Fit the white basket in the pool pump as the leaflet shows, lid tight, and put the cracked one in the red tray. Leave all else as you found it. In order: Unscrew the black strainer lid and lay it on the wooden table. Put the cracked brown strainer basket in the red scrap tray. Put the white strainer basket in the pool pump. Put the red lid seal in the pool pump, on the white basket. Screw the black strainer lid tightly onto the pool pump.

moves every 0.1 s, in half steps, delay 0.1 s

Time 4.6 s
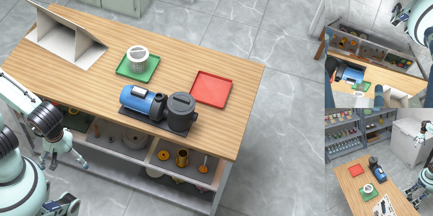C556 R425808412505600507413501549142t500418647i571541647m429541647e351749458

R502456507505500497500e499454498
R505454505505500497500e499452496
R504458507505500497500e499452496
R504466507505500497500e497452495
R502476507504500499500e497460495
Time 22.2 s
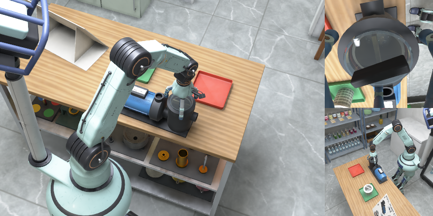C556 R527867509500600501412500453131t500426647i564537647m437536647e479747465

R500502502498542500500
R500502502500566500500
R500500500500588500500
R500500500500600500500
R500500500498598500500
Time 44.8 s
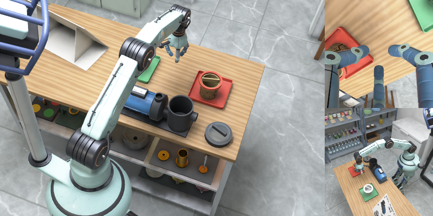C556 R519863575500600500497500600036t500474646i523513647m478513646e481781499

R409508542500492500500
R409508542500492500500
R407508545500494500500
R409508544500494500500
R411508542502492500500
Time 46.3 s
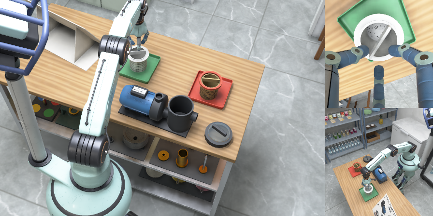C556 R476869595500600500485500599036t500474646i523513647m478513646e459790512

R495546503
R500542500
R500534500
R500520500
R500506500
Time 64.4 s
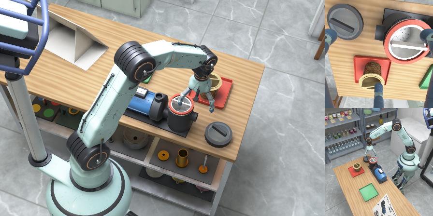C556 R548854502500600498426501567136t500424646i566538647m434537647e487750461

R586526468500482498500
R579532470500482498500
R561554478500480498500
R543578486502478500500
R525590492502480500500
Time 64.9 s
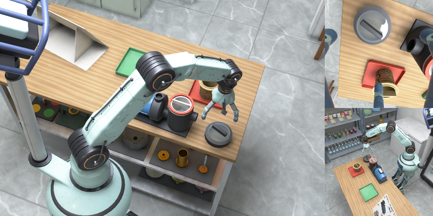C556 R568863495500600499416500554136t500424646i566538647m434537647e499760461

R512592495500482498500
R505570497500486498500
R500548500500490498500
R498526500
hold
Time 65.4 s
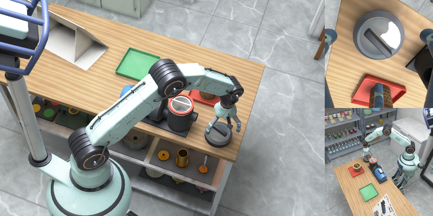C556 R572883494500600500408500540136t500424646i566538647m434537647e508771463

hold
hold
R500524500
R498550500
R498564500
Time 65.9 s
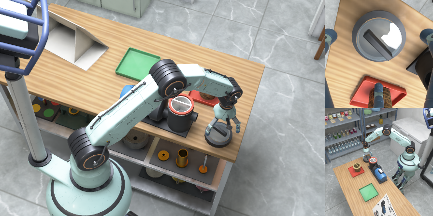C556 R571886493500600500408500540136t500424646i566538647m434537647e509772464

R498564500
R500556500
R500546500
R500526500
hold
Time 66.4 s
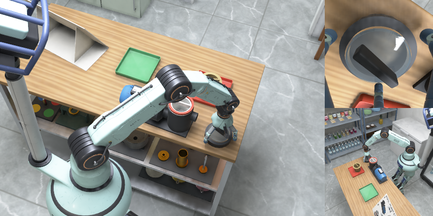C556 R571903493500600500408500540136t500424646i566538647m434537647e514782466

hold
hold
Rt500507501i495498500m505498500
Rt500514501i490495500m510495500
Rt500513500i490495500m510495500
Rt500506500i491494500m509495500
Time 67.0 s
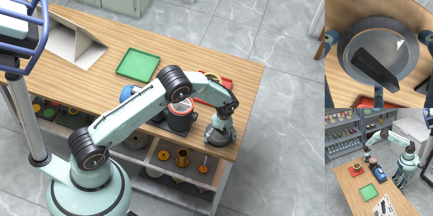C556 R571903493500600500408500540125t500430647i561535647m439535647e514781466

Rt500500501i493495501m507496501
Rt500515503i474484501m525485501
Rt500532500i457475495m542476495
Rt500538498i452473492m547474492
R500496500500498500500
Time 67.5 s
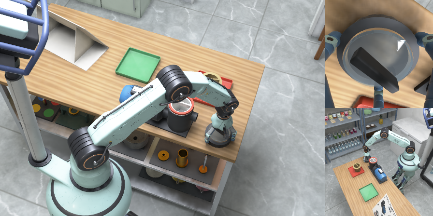C556 R571903493500600500408501540116t500432648i557533647m443532647e514781466

R500476500500494500500m547474492
R500448500501488502500t500536498i453472492
R498420500501482502500
R496400501500476500500
R493390502500474500500
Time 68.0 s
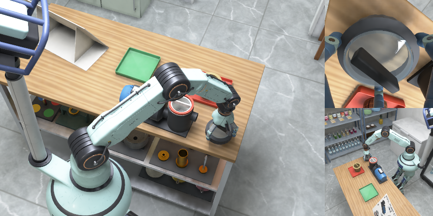C556 R571893493500600500405500532116t500433648i557533647m443532647e511775464

R488390505500472500500
R477396509500472500500
R464402514500472502500m546473491
R445420522500474502500
R430440526500476502500
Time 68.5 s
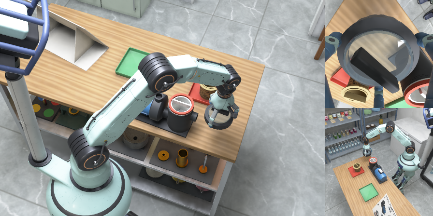C556 R564862496500600500400500503116t500433648i557533647m443532647e495756460

R418452531500476500500
R409452533500476500500
R407450533500476502500i454471491
R412454532500476502500
R425474529500476502500
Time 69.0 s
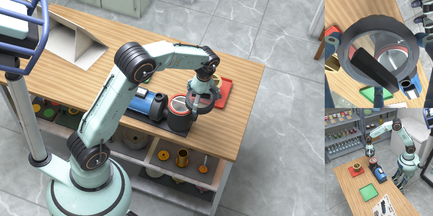C556 R540848505501600500402501480116t500433648i557533647m443532647e477744458

R439498524500476502500
R457536516500474502500
R473566510500474502500m546472492
R486570505500478502500
R496552501502486500500
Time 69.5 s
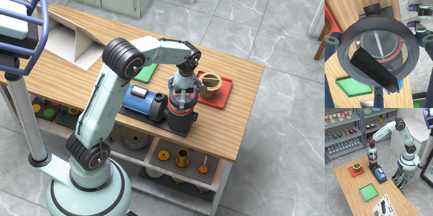C556 R527854509500600499409500459116t500433648i557533647m443532647e474744461

R498528500
R498508500500498500500
hold
hold
hold
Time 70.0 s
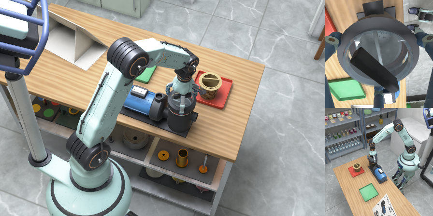C556 R527861510500600500412500453116t500433648i557533647m444532647e477746463

R498502500
R498506500
R498508500
R500508500
R500510500i454470491m545471491
R500510500
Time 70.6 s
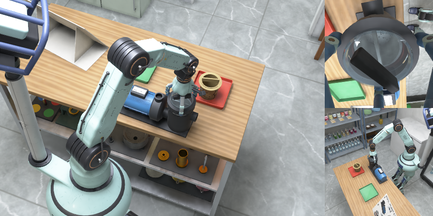C556 R527863509500600500412500453116t500433648i557533647m443532647e477746464

R500508500
R500508498
R500508498
R500508500
R500508500
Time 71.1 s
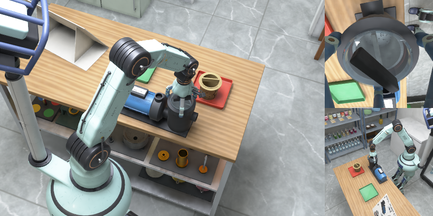C556 R527866509500600500412500453116t500433648i557532647m443532647e478747465

R500508500
R500498500
hold
hold
hold
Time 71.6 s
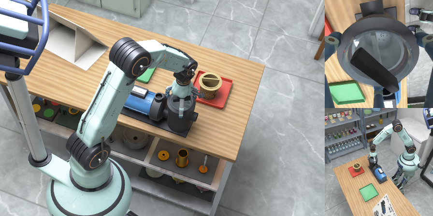C556 R526867509501600500412501453116t500433648i557532647m443532647e478747465

hold
Rt500536498i455470491
R502498500500506502500
R502498500500528502500
R504500501500554502500
R504500501500580500500
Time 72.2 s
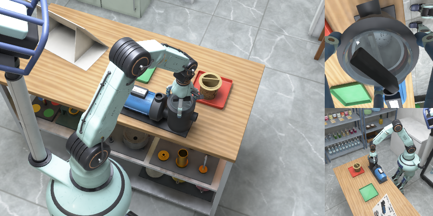C556 R526867509501600500406501466116t500433647i557532647m443532647e478747465

R504500501500598500500
R504500501500602502500
R504500501500606502500i455469491m544470491
R502500499500606500500
R502500499500608500500
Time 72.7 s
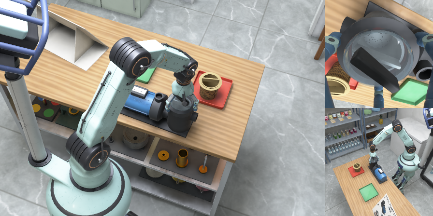C556 R527867510500600500416500555116t500433647i557532647m444532647e479748465

R502500499500608500500
R502500499500608500500
R500500498500606500500
R500500498498606500500
R500500498498608500500
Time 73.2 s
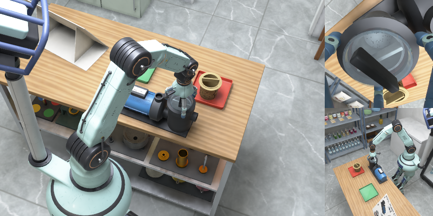C556 R527867510500600500500500600116t500432647i557532647m444532647e479748465

R499500498500606500500
R499500498498606500500
R499500498498604500500
R498500500498604500500
R498500500498606500500
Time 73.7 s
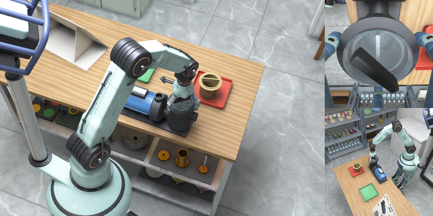C556 R527867510500600501589499545116t500432647i557532647m443532647e479748465

R498500500498606500500m544469491
R498500501498604500500
R498500501498604501500
R498500501498606501500
R497500503498606500500
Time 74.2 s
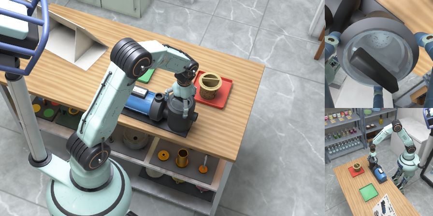C556 R527867509500600501590500457116t500432647i557532647m443531647e479748465

R497500503498602500500
R497500503498604501500
R499500504498606501500
R499500504498606501500
R499500504498598500500
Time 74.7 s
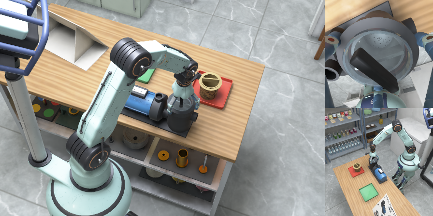C556 R527868509501600500513500401116t500432647i557532647m443531647e479748465

R501500504500576500500
R501500504500550502500
R501500504500524502500
R503500505500506502500
hold
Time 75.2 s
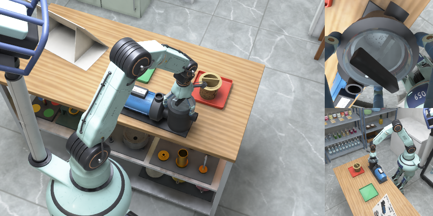C556 R527868509501600500462501407116t500432647i557532647m443531647e479748465

hold
R502500500500500500500
Rt500537498i456469492m543470492
R501500502
hold
R500500500500500500500
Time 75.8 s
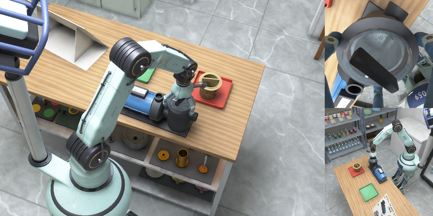C556 R527868509501600500462501408116t500432647i557532647m443531647e479747465

hold
Rt500536499
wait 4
Rt500537498i457469492
Rt500536499i458472493m542473493
Rt500517501i480485500m520486500
Rt500499500i500500501m499500500
R500500500t500498500i502501500m498501500
Rt500496500i503502500m496502500
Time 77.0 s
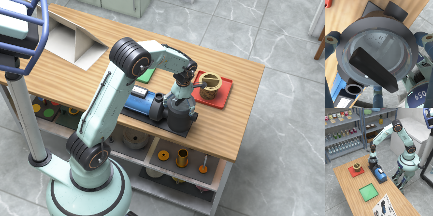C556 R527868509501600500462501408120t500430647i558532647m442531647e478747465

Rt500495500i505503500m495504500
Rt500497500i506504500m495504500
Rt500499500i503503500m498503500
Rt500502500
R501500502500484502500
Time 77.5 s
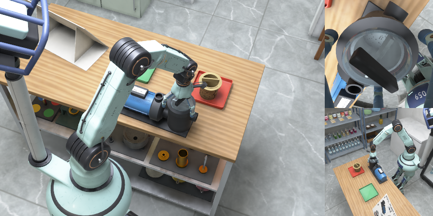C556 R527868509501600500462501408132t500425647i564537647m436536647e478747465

R503500505500462502500
R501502504500438502500
R500502502500416500500
R500500500502404500500
R500498500501402502500
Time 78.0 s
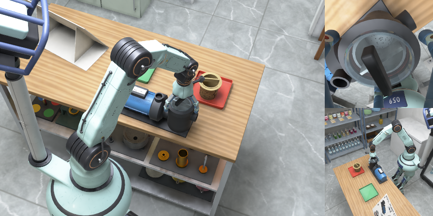C556 R527868510500600500507500400131t500427647i564537647m436536647e479748465

R500500500500404500500
R500502500500402500500
R500500500501402502500
R500500500501400502500
R500500498500402500500
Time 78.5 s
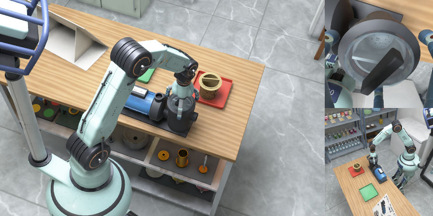C556 R527868510500600500585500447131t500427647i564537647m436536647e479748465

R500500500500400500500
R500500500502400500500
R500500500502402500500
R500500500500402500500
R500500500500400500500
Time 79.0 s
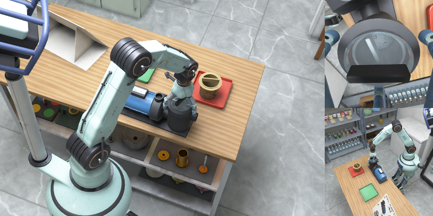C556 R527868509500600500593500538131t500427647i564537647m436536647e479748465

R500500500500400502500
R500500500500400502500
R500500500502402500500
R500500500502402500500
R500500500500400500500
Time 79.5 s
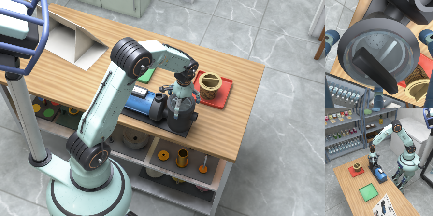C556 R527868510500600500523500597131t500427647i564537647m436536647e479748465

R500500500500400500500
R500500500500404500500
R500500500500404500500
R500500500500412500500
R500500500500434500500
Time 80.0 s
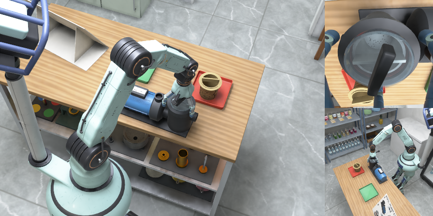C556 R527868509500600500428500570131t500427647i564537647m436536647e479748465

R500500500500462500500
R500500500500486500500
hold
R500500500500500500500
hold
Rt500501500m500501500
Rt500512500i491495500m510495500
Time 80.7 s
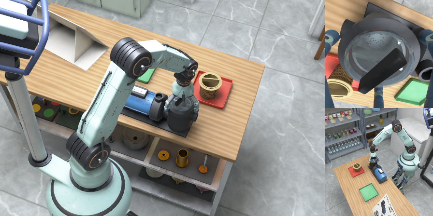C556 R527868509500600500413500550131t500427647i564537647m436536647e479748465

hold
Ri491495499m509495499
Rt500503501i493496501m508496501
Rt500518502i474484501m526484501
Rt500533499i456474495m544474495
R500498500500514502500t500537498i452472493m548473492
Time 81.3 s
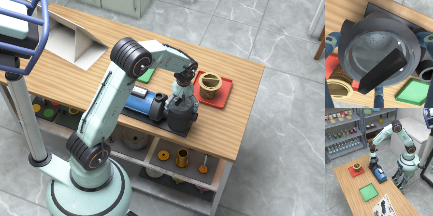C556 R527868510501600500414501550118t500433647i558533647m442533647e479748465

R500500500500538502500
R500500500500564500500
R498500500500586500500i452473492m546473492
R498500500500600500500
R500500500500604500500
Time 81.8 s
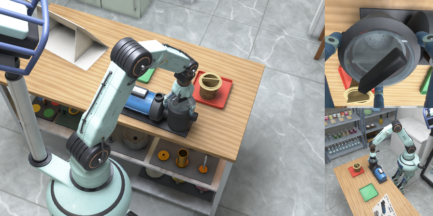C556 R527868510500600500444500583116t500434647i558533647m443532647e479748465

R500500500498606500500
R500500500498604500500
R498500500500602500500
R498500501499602498500
R500500502498604500500
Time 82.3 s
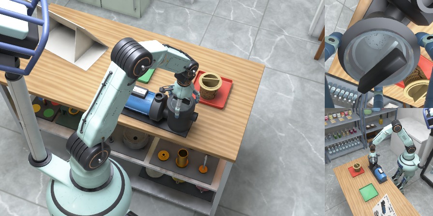C556 R527868509500600501548500588116t500434647i557533647m443532647e479748465

R500500502498604500500
R500500502498604500500
R500500502498604500500
R500500502498602500500i454471492m548475492
R500500502498602500500
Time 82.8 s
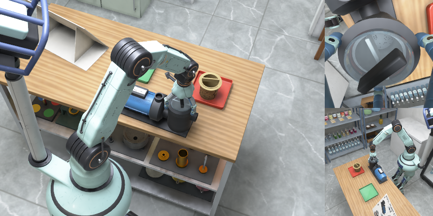C556 R527868509500600501600500508116t500434647i557534647m443532647e479748465

R500500502496602499500
R501500502496604501500
R501500502498602501500
R501500502498604500500
R501500502498590500500
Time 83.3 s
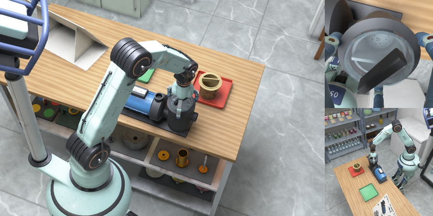C556 R527868509500600501569500428116t500434647i558533647m443532647e479748465

R501500502498570501500
R501500502498550501500
R501500502498536501500
R502500500500530502500
R502500500500526502500
